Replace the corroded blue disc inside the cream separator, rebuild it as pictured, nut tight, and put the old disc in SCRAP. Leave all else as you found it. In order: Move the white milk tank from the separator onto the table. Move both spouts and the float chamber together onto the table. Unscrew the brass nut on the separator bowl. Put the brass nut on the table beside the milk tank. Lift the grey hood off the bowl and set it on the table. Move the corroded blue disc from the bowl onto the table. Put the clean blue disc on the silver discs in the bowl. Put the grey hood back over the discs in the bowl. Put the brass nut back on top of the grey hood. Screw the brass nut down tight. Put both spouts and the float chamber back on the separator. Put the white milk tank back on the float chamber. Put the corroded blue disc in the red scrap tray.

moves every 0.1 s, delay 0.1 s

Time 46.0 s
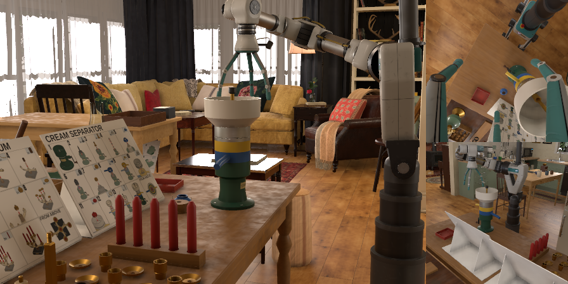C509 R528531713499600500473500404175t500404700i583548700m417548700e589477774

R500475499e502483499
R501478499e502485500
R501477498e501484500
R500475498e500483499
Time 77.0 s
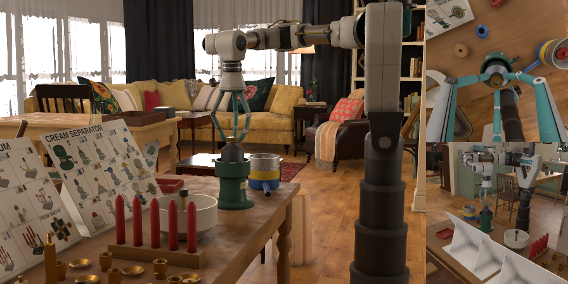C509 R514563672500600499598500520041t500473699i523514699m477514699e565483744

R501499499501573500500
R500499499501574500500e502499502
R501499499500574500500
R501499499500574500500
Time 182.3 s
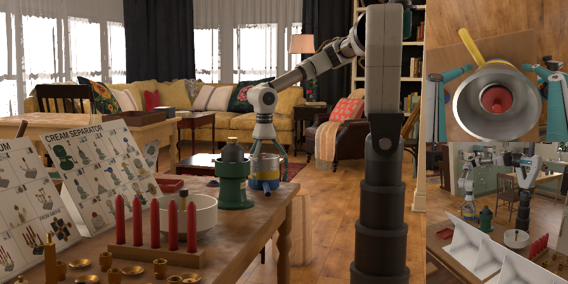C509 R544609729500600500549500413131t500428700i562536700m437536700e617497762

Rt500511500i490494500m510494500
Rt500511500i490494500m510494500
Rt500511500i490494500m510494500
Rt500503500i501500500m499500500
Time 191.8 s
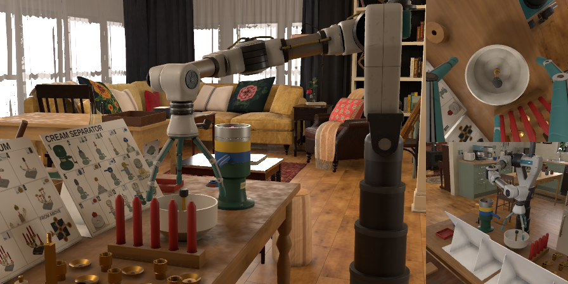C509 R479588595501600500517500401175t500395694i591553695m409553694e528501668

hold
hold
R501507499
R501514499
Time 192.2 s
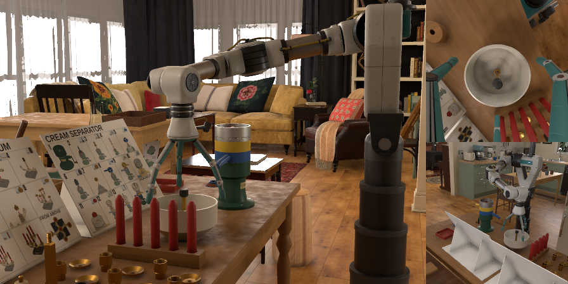C509 R479589595500600500516500401175t500395694i591553695m409553694e528502668

R501520499
R501519500
R501513500
hold
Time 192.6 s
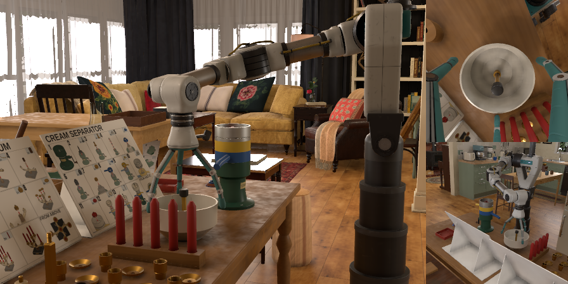C509 R479596595500600500516500401175t500395694i591553695m409553694e529505666

hold
hold
Rt500502501i496498502m503498502
Rt500507505i491495505m508495505
Rt500511505i488493504m511493504
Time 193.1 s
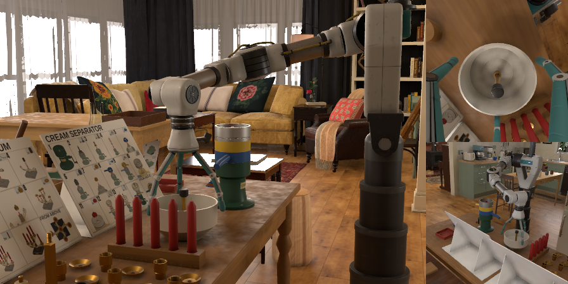C509 R479597595500600500516500401175t500396695i589552696m411552696e529506666

Rt500511504i490494503m510494503
Rt500511501i491495501m508495501
Rt500512500i499500501m501500501
Rt500507502i488493504m512493504
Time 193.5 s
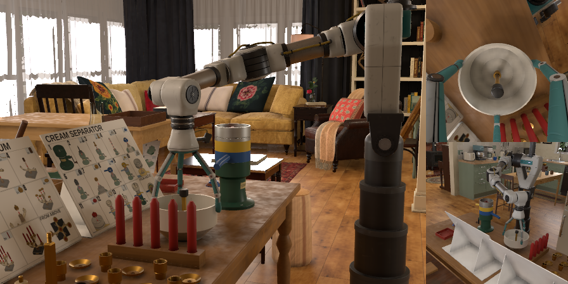C509 R479597595500600500516500401172t500409699i581547698m420546699e529506666

Rt500513505i475485506m525485506
R501497499t500519506i464478507m536478507
R501491500t500521505i466482506m535481506
R501483500m535483506
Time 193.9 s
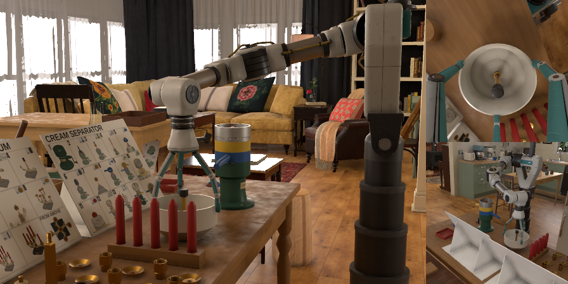C509 R479596595500600500517500401169t500410700i580545699m420545699e529506666

R501469499i467484506m534484506
R501457499
R502444502
R504437506
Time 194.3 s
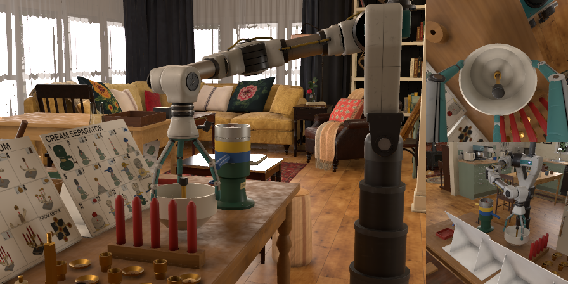C509 R479587595500600500516500401169t500411700i580545699m421545699e528502668

R507433512
R510433517i466484506m534484506
R513436525
R516439531
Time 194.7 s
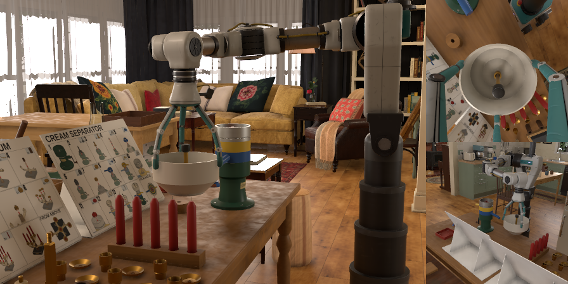C509 R481565600500600500516500401169t500411700i580546699m420546699e527490675

R518445538
R521449543
R523456548i465485506m535485506
R525461551
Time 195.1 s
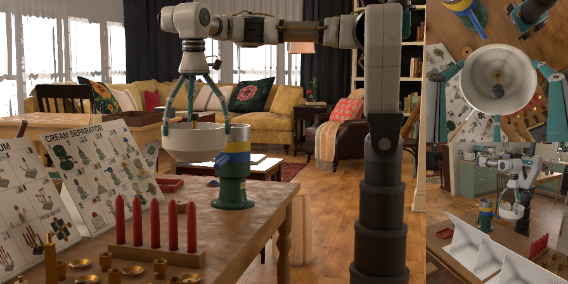C509 R487547613499600500516500401169t500411700i580546699m420546699e529480689

R526465554
R527467554
R527468555
R527469554
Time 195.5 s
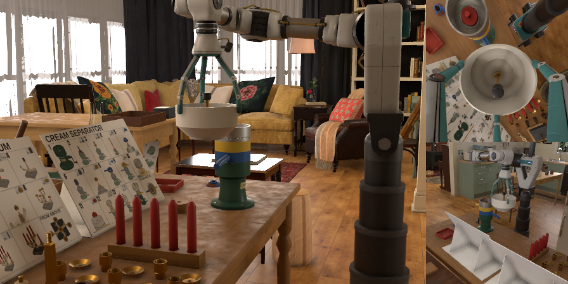C509 R496534634499600500516500401169t500411700i579546699m421546699e538474712

R526469554
R526469554
R525469553t500519504i464486506m536486506e538478543
R525471550e539479540
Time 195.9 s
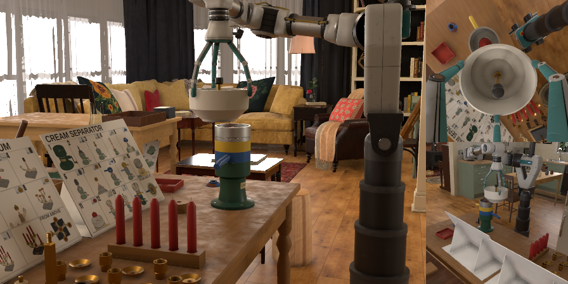C509 R504525651499600500516500401169t500411700i579546699m420546699e547471724

R522477544e536484534
R519485537e532495530
R514497528
R511507521
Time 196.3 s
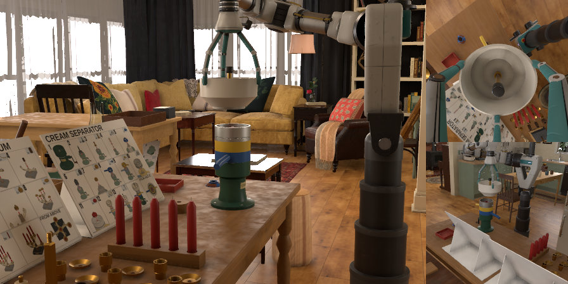C509 R511519667500600500516500401169t500411700i579547699m421546699e559465737

R508518513
R505526508
R503526504
R502521501
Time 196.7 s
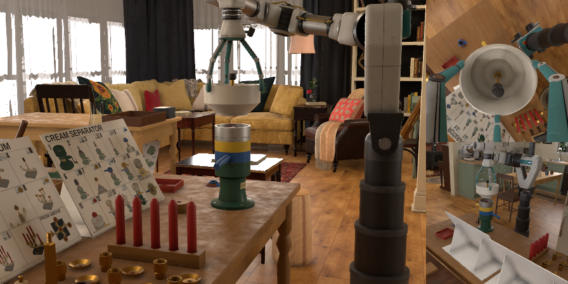C509 R514526672500600500516500401169t500411701i579547699m421546699e564469742

R501511499
Rt500518504i463487506m537487506
hold
hold
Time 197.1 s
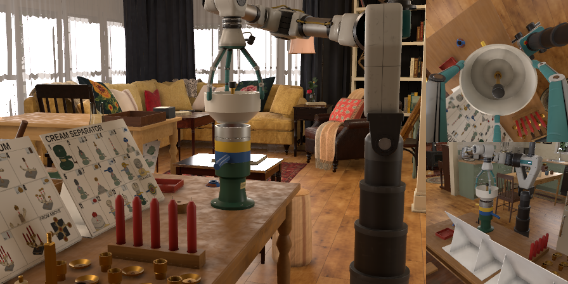C509 R514531672500600500516500401169t500412701i579547699m421547699e565472743

R501499500
R501500501
R501505501t500516503
R501509500
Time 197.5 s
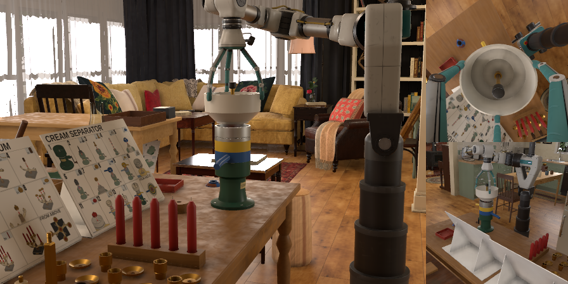C509 R514531673500600500516500401169t500412701i579547699m421547699e565472743

R501510499
R501508498
R501504498
hold
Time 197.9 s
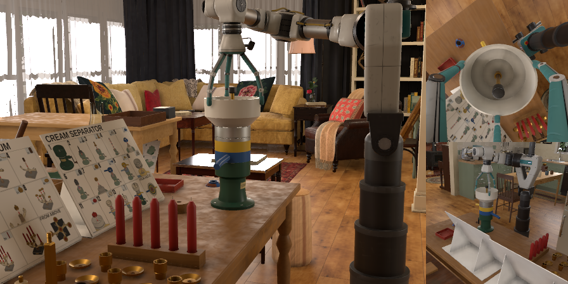C509 R514535673500600500516500401169t500412700i579547699m421547699e565474743

hold
R501501499500499500500t500508502i481493505m519493505
Rt500500501i500500501m500500501
Rt500499500i501500500m499500500
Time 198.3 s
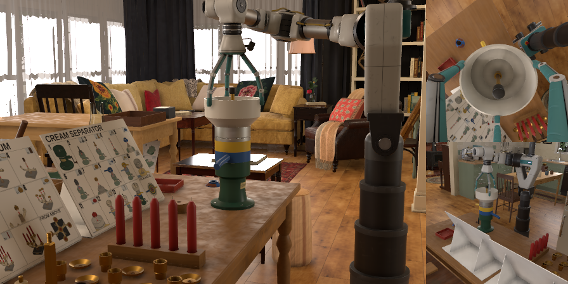C509 R514535673500600501517501401170t500412700i580548699m420547699e565474743

R500501499500499500500t500499500i501500500m500501500
R500500498t500498500i501500500m500501500
R501498498500499500500t500498500i502501500m499501500
R501489498500500500500t500491498i506503498m494503498
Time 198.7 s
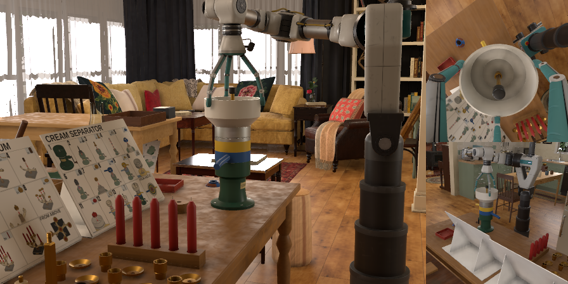C509 R514536673500600501518501402175t500409700i583549698m417549698e565474743

R501478499500501500500t500488495i508504496m492504496
R501464498i506502497m494503497
R501456498500501500500t500495497m497501498
R501457498
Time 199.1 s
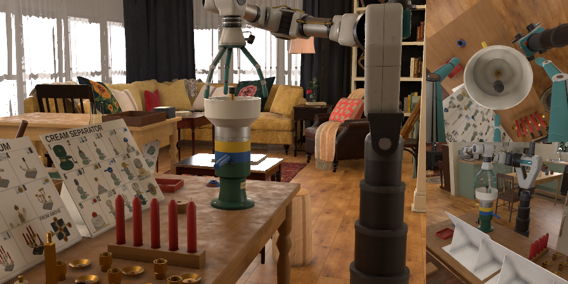C509 R514528673500600500517500401175t500397696i590553695m410553695e565472743

R501466498
R501480499
R500490499
hold
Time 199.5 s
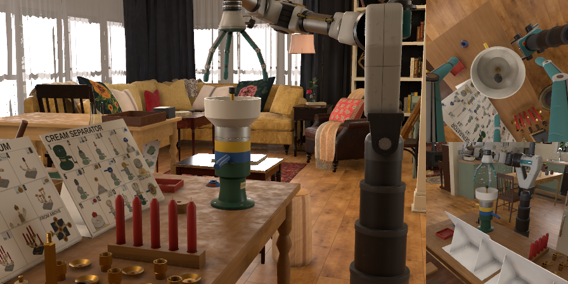C509 R514518673500600500517500401175t500396695i590552695m409553695e565466742

hold
hold
R501487499t500503502i497498502m502499502e506486501
R501476501t500509505i492495505m507496505e509477501
R499472509t500512504i489494504m511494504e512478503
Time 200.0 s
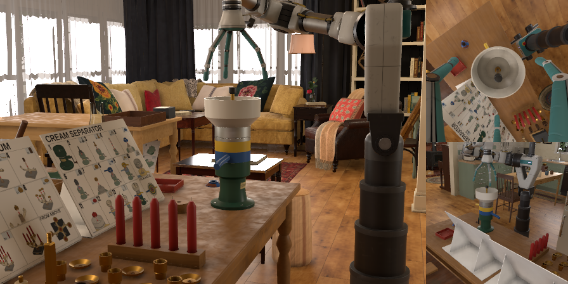C509 R514517673500600500517500401175t500396695i590552696m410552695e565465741

R497480519500499500500t500512502i489494502m512493503e515489508
R493500534t500511500i491494500m509494501e519505515
R490517545500499500500t500512500i490494500m509494500
R489530553500499500500t500512500i490494500m510494500
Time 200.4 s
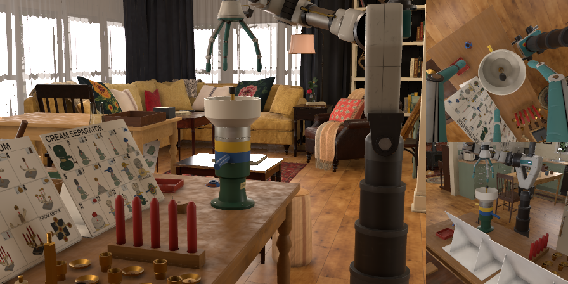C509 R512510679500600500517500402162t500413700i575544700m424544700e569459743

R489535555t500512500i490494500m510495500
R489538555501499500500t500512500i490494500m510494500
R489539554501498501500t500512500i490494500m510494500
R489541552t500512500i490494500m510494500
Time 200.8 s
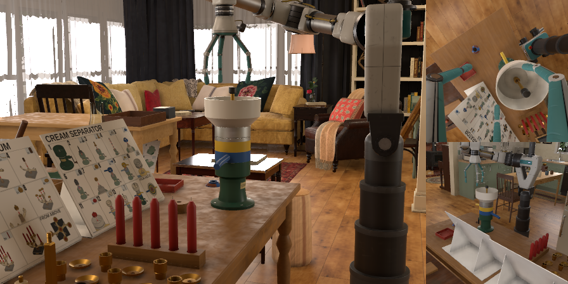C509 R508521698501600500519500402131t500429700i562536700m437537700e577467750

R489543550t500512500i490494500m510494500
R490547548501499500500t500512500i489494500m510494500
R491550545501499500500t500512500i489494500m510494500
R492553540t500512500i489494500m510494500
